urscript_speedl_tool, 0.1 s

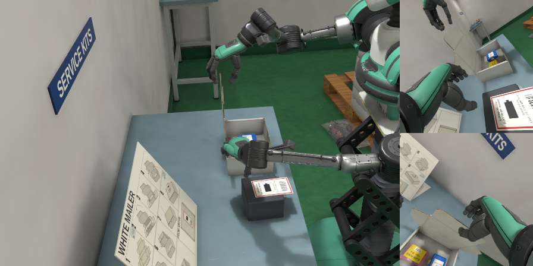R 29 657 1301, -15 99 -1, -99 -15 -8, 35, tips 15 21 124, 21 72 125, 4 72 126, -12 73 122, -27 75 110. L 65 825 1076, -9 94 33, 29 34 -89, 70, tips 15 -4 125, 21 -89 126, 4 -90 125, -13 -90 122, -28 -91 108. Base. Camera 1830, -4 55 83, 100 7 0

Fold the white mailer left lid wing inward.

speedl(in_tool([-0.001, 0.004, 0.075, 0.00, 0.00, 0.00]), a=5) # right
rq_move(176) # right
set_thumb([-0.001, 0.051, -0.003]) # right
set_index([0.000, -0.052, 0.000]) # right
set_middle([0.000, -0.045, 0.008]) # right
set_ring([0.000, -0.049, 0.000]) # right
set_little([-0.001, -0.039, 0.000]) # right
speedl(in_tool([-0.058, -0.022, 0.021, 0.00, 0.00, 0.00]), a=5) # left
rq_move(67) # left
set_thumb([0.000, 0.000, 0.000]) # left
set_index([0.000, 0.000, 0.000]) # left
set_middle([0.000, 0.000, 0.000]) # left
set_ring([0.000, 0.000, 0.000]) # left
set_little([0.000, 0.000, 0.000]) # left
set_base([0.000, 0.000, 0.00])
